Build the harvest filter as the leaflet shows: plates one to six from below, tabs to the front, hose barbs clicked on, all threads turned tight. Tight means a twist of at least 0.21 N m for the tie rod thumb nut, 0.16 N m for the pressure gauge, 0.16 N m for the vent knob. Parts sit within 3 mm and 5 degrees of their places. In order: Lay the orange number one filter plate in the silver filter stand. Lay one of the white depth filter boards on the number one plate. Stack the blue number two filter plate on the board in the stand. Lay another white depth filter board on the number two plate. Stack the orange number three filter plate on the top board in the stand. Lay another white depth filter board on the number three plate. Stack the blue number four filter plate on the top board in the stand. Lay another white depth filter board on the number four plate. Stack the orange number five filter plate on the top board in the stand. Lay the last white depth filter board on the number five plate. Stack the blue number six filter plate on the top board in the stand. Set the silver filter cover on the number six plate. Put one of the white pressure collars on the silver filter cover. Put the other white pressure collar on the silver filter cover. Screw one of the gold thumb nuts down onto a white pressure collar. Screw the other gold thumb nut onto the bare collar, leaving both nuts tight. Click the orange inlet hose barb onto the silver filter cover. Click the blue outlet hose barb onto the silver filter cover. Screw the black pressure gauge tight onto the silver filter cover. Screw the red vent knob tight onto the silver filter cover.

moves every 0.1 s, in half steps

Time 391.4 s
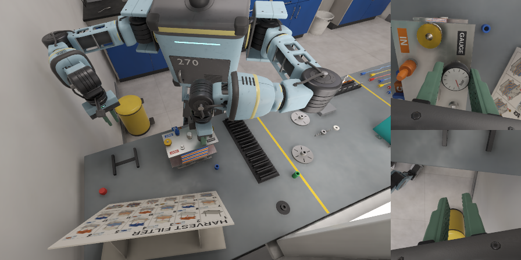C555 R408643364500600500424500435018e359594423 L499642341501600500516500401034e577587344

L502502498500452498510e498492500
L500500498500402498508
L500500498498384500500
L500500500498384500500e500494500
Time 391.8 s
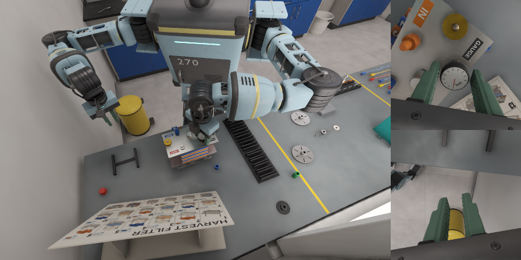C555 R408644364500600500424500436018e359594423 L499642341501600500575500434042e576586344

L500498502498384500500
L500498500498384500500
L500500500500384500500e498494500
L500502500500384500500
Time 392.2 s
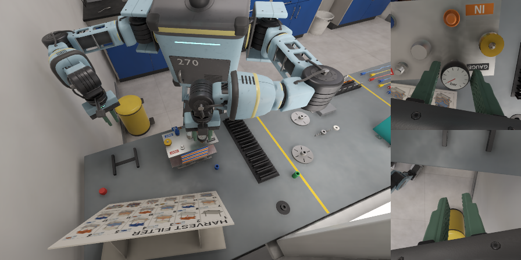C555 R408643364500600500424500435018e359594423 L499642341501600500599499516042e577585344

L500500500498384498500
L500500500500384498500e498494500
L500500500500384500500
L500500500498382500500
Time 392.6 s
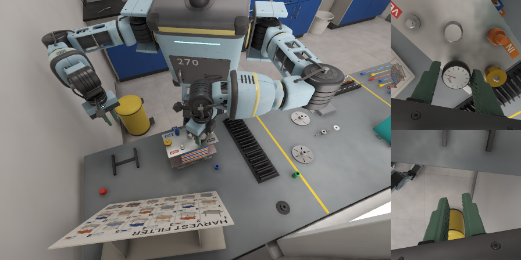C555 R408643364500600500424500436018e359594423 L500642341501600500550499587042e576584344

L500502500498384500500e500494500
L500500500500384500500
L500500500500384500500
L500500500498384500500e498490500
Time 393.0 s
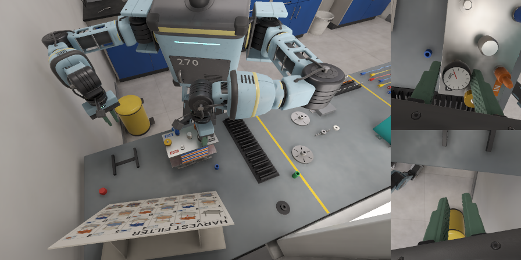C555 R408643364500600500424500435018e359594423 L499642341501600500464500593042e576583344

L500500500498384500500
L500498500500384500500
L500500500500384500500e496494501
L500500500500384500500
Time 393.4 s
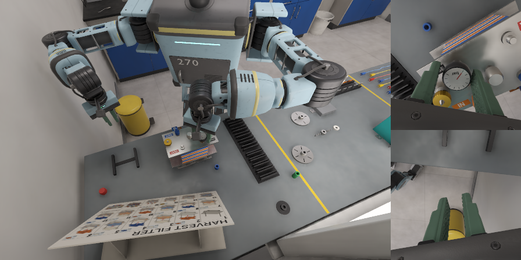C555 R408643364500600500424500436018e359594423 L499642341501600500405501532042e576582344

L500500500498384500500e502490502
L500502500498382500500
L500500500500382500500
L500500500500384500500e496490501
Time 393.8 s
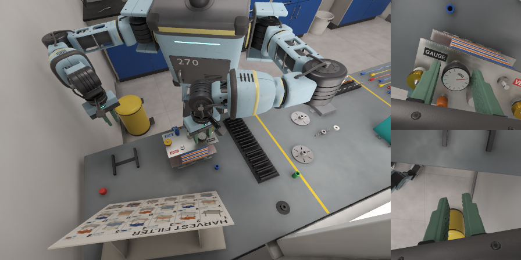C555 R408644364500600500424500436018e359594423 L500642341501600501416501446042e576580344

L500500500498384500500
L500500500498392500500
L500500500500434500500
L500500500500476500500
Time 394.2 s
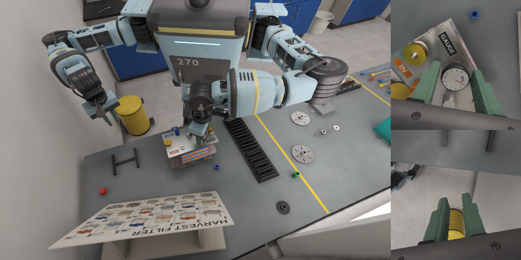C555 R408643364500600500424500435018e359594423 L500642341501600500464501407042e576579344

hold
hold
L500500500500502500460
L500500500500502500460
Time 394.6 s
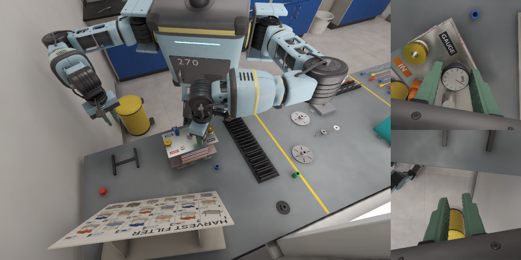C555 R408643364500600500424500435018e359594423 L499642341501600500464501407035e576579344

L500500500500500500463
hold
L500500500500508500500
L500500500500550500500e498496500
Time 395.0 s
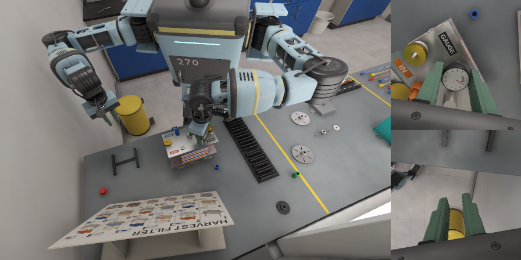C555 R408643364500600500424500436018e359594423 L499642341501600500457500410035e576579344

L500500500502594500500
L500500500502612500500
L500500500502616500500e502504500
L500500500502616500500
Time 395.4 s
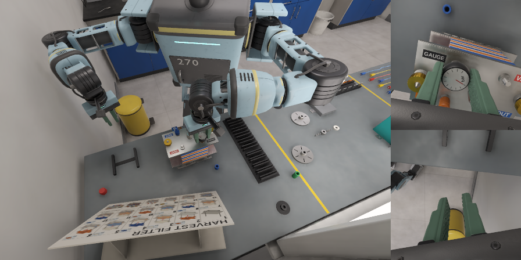C555 R408643364500600500424500436018e359594423 L499642341501600500404500472035e576580344

L500500500502616500500
L502500500502616498500
L502500500502616498500e496504499
L502500500502618498500
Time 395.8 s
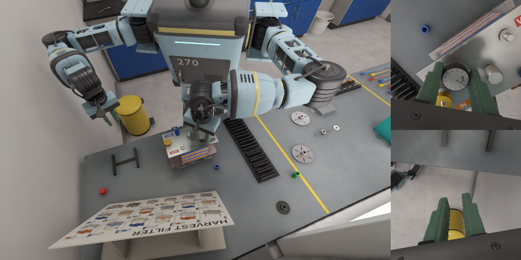C555 R408644364500600500424500436018e359594423 L499642341500600500418500557035e577582344

L502500500502618498500
L502500500500616498500e500502500
L504500499500616500500
L504500499502616498500
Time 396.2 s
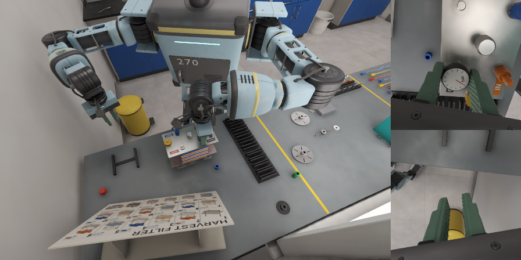C555 R408643364500600500424500436018e359594423 L499642341500600500492500600035e577583344

L504500499500616498500e500498500
L504500499500616500500
L504500497502616500500
L504500497502618500500
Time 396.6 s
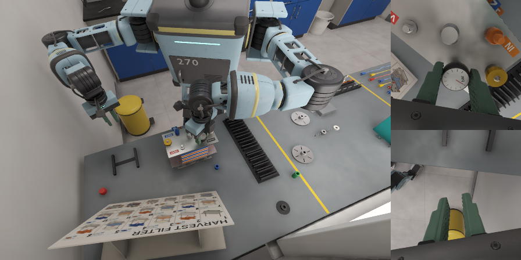C555 R408644364500600500424500436018e359594423 L499642341500600500572499569035e576584344

L504500497500618500500e500500500
L504500497500616498500
L504500497500616498500
L502500498502616500500e500502500
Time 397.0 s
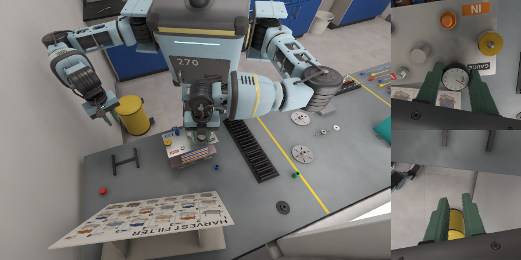C555 R408644364500600500424500435018e359594423 L499642341500600500599500487035e577586344

L502500498502616498500
L502500498500616498500
L502500498500616500500e500500500
L502500498500616500500
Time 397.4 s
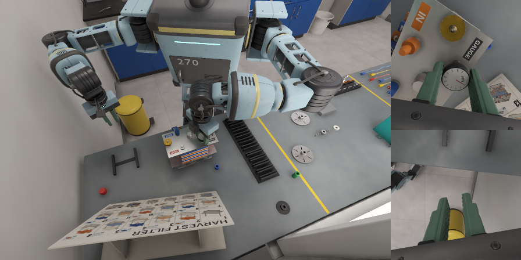C555 R408644364500600500424500435018e359594423 L499642341501600501553500415035e577586344

L502500498500610500500
L500500498500568500500
L500500498500524500500
hold
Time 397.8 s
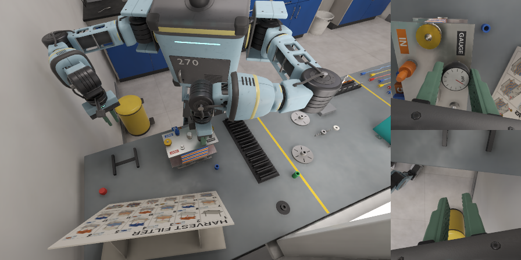C555 R408643364500600500424500435018e359594423 L499642341501600500514500401035e577587344

hold
L500500498500450498510e498490500
L500500498500400498507
L500500500498384500500
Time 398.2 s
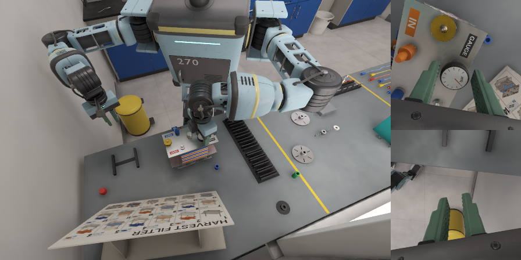C555 R408643364500600500424500436018e359593423 L499642341501600501558500419042e576586344

L500500502498384500500e502496500
L500498500498384500500
L500500500500384500500
L500500500500384500500e498492500
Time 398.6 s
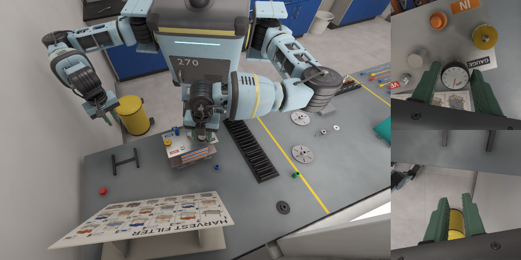C555 R408643364500600500424500436018e359594423 L499642341501600501600499493042e577586344

L500500500500382498500
L500500500498382498500
L500500500498384500500e500496500
L500500500498384500500
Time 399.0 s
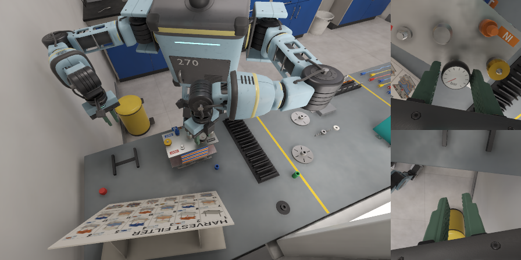C555 R408644364500600500424500435018e359594423 L500642341501600500568499573042e576584344

L500500500500384500500
L500500500500384500500e502492502
L500500500498384500500
L500500500498384500500
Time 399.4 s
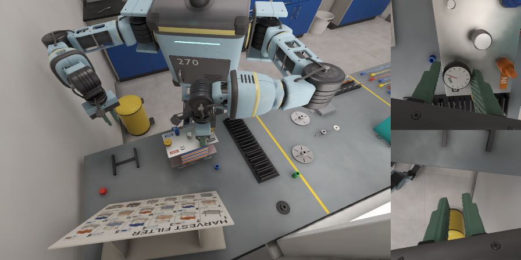C555 R408643364500600500424500436018e359593423 L499642341501600500486500599042e577583344

L500502502500384500500e498494500
L500498500500384500500
L500498500500384500500
L500500500500384500500e498492500
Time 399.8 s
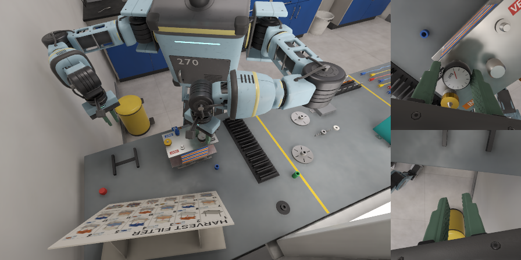C555 R408644364500600500424500436018e359594423 L500642341501600501415500552042e577583344

L500500498498384500500
L500500500498384500500
L500500500500384500500e498492500
L500500500500384500500
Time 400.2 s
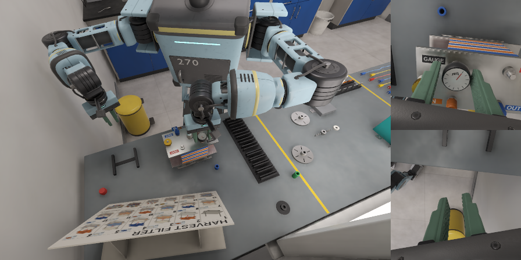C555 R408644364500600500424500435018e359594423 L500642341501600500406501467042e576581344

L500500500498384500500
L500500500498384500500e496492501
L500500500500390500500
L500500500500432500500
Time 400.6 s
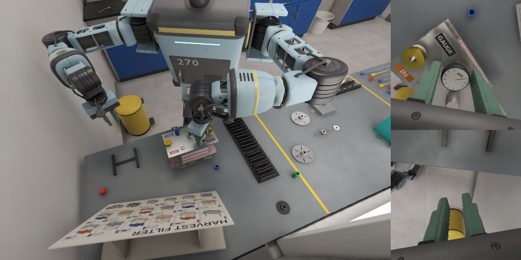C555 R408643364500600500424500435018e359594423 L499642341501600500459501409042e576579344

L500500500500476500500
hold
hold
L500500500500502500460
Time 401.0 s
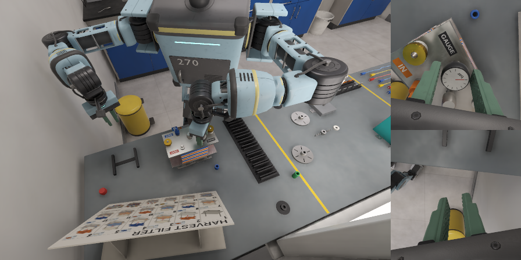C555 R408643364500600500424500436018e359594423 L499642341501600500463501407041e576579344

L500500500500502500460
L500500500500500500465
hold
L500500500500508500500
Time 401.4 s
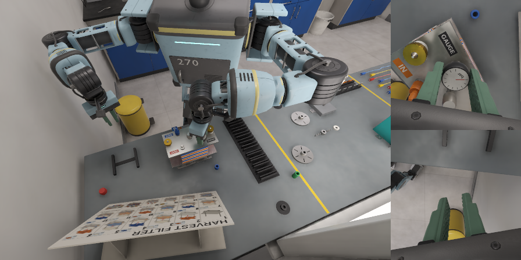C555 R408643364500600500424500436018e359594423 L500642341501600500462501407034e576579344

L500500500500550500500e498498500
L500500500500594500500
L500500500502612500500
L500500500502616500500e502504500
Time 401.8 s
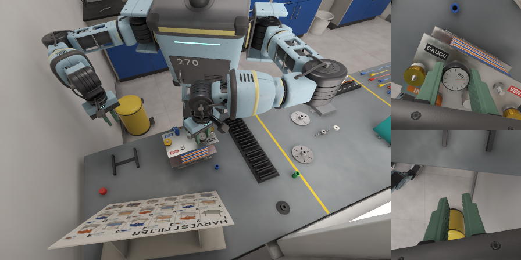C555 R408644364500600500424500436018e359594423 L499642341501600500412501452034e576580344

L500500500502616500500
L500500500502616500500
L502500500502616500500
L502500500502616498500e500502500
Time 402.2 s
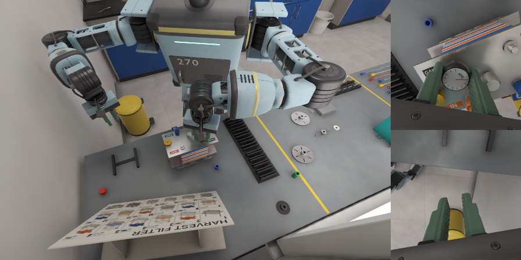C555 R408644364500600500424500436018e359594423 L499642341500600500407500538034e576582344

L502500500502616498500
L502500500502616498500
L502500500500616500500e502500500
L504500499500616500500
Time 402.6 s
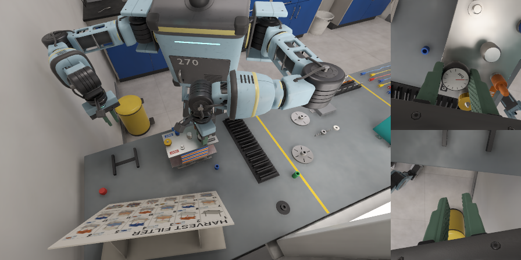C555 R408644364500600500424500435018e359594423 L499642341500600500471500596034e576583344

L504500499502618498500
L504500499502618498500
L504500499500616500500e500502500
L504500497502616500500
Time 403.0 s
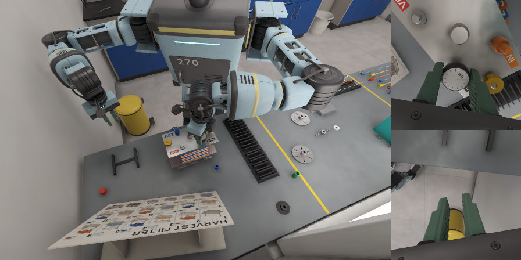C555 R408644364500600500424500435018e359594423 L499642341500600500556500583034e576584344

L504500497502616498500
L504500497500616500500e500500500
L504500497500616500500
L504500497500616498500
